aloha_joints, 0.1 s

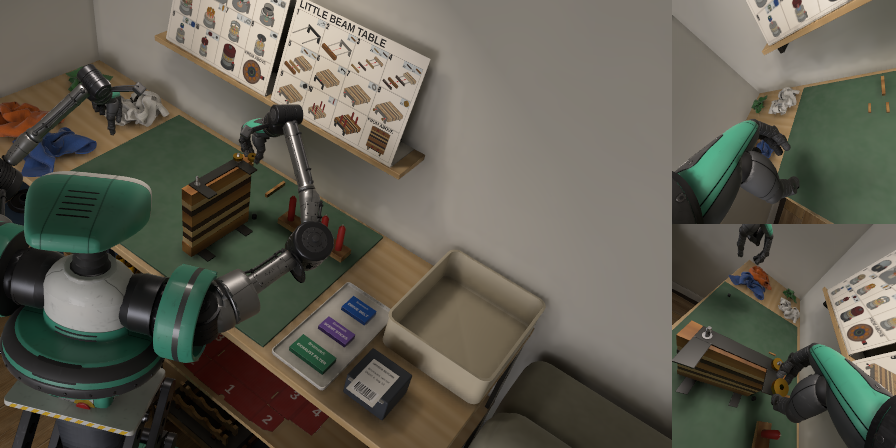R joints 108 43 -68 75 98 -80 -17, 611 -181 1129, 4 0 -100, 64 77 3, 21, tips 15 29 124, 23 64 125, 6 65 125, -10 43 56, -22 42 51. L joints 94 34 -49 86 47 -106 48, 616 206 1125, 1 0 -100, -96 -29 0, 40, tips 15 -19 125, 23 -74 125, 6 -75 125, -10 -40 66, -22 -39 60. Torso joints 210. Base. Camera -799 -521 2232, 74 5 -67, 19 -97 14
[1.647, 0.594, -0.850, 1.508, 0.824, -1.854, 0.842, 0.42, 0.015, -0.019, 0.125, 0.023, -0.074, 0.125, 0.006, -0.075, 0.125, -0.010, -0.040, 0.066, -0.022, -0.039, 0.060, 1.877, 0.751, -1.188, 1.302, 1.712, -1.404, -0.292, 0.21, 0.015, 0.029, 0.124, 0.023, 0.064, 0.125, 0.006, 0.065, 0.125, -0.010, 0.043, 0.056, -0.022, 0.042, 0.051, 0.210, 0.000, 0.000, 0.000]

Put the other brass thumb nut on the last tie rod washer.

[1.638, 0.598, -0.852, 1.512, 0.822, -1.849, 0.844, 0.42, 0.016, -0.020, 0.125, 0.023, -0.074, 0.125, 0.006, -0.075, 0.125, -0.010, -0.040, 0.066, -0.021, -0.039, 0.060, 1.882, 0.782, -1.209, 1.508, 1.702, -1.368, -0.113, 0.06, 0.016, 0.040, 0.121, 0.022, 0.059, 0.124, 0.007, 0.060, 0.123, -0.010, 0.043, 0.056, -0.022, 0.042, 0.051, 0.213, 0.000, 0.000, 0.000]
